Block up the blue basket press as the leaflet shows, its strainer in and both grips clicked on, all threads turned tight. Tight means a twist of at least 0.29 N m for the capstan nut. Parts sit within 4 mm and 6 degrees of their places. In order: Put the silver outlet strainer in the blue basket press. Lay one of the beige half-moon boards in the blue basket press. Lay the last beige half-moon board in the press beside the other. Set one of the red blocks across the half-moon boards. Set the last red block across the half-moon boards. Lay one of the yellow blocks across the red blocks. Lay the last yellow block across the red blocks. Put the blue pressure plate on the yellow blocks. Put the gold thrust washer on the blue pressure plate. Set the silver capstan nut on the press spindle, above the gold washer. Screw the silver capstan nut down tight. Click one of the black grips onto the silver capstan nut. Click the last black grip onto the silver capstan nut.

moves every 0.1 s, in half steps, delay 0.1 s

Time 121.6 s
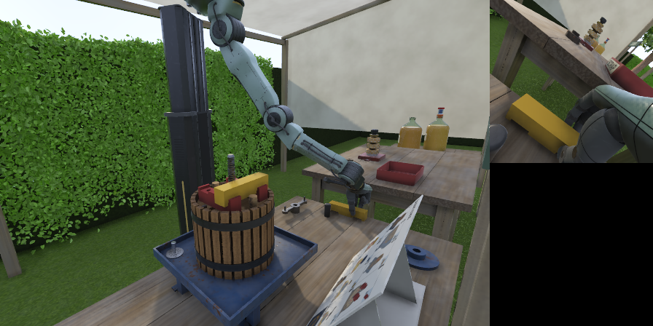C515 R619621489511599511568484572031t520529649i531579650m508579650r487548573e534521492

R500498500r500501497
R496484499500504500500
R493468495500506500500r500501497
R489460496500506500500
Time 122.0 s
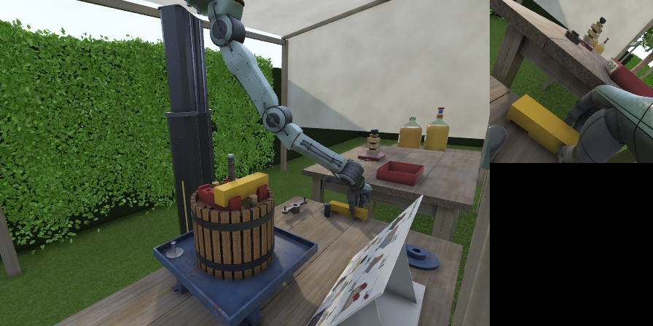C515 R619619489511599511569484571031t520529649i531579650m508579650r487550570e531522493

R482452491500510500500
R474450488500512500500r499502499
R471448487500512500500
R464446482500514500500
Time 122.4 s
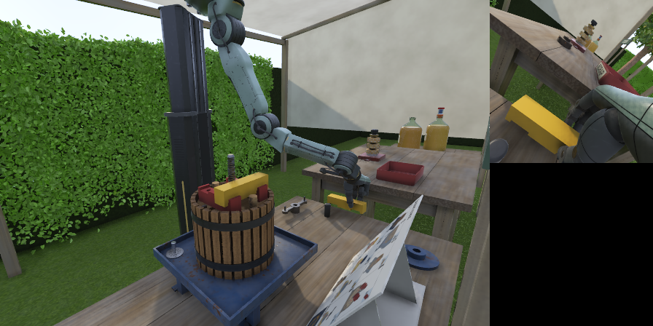C515 R615609487512599510574485566031t520529649i531579650m508579650r487551567e519529499

R454442479502516502500
R445438477502518502500
R439434474500522500500
R430434471500524502500
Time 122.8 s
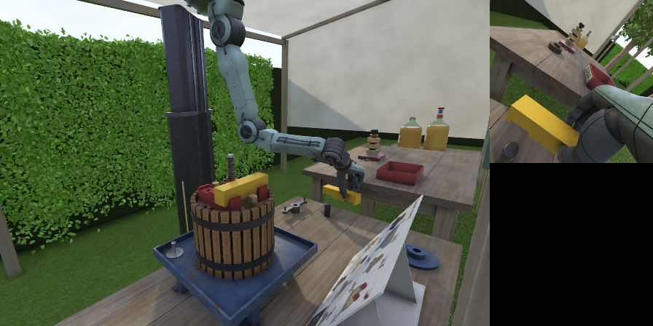C515 R605596482513599509581484556031t520529649i531579650m508579650r486552567e506534505

R424436468500526502500
R423440466500528502500
R422444469500528502500
R420444469500528502500
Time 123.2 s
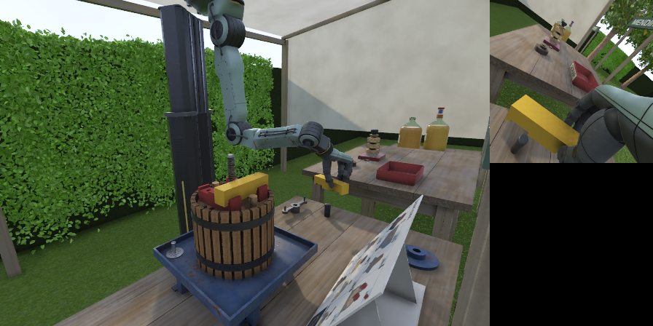C515 R589582475514599506591484539031t520529649i531579650m508579650r486552567e492537513

R417446467500530502500
R417450465500532502500
R417452465500532502500
R415454466500530502500
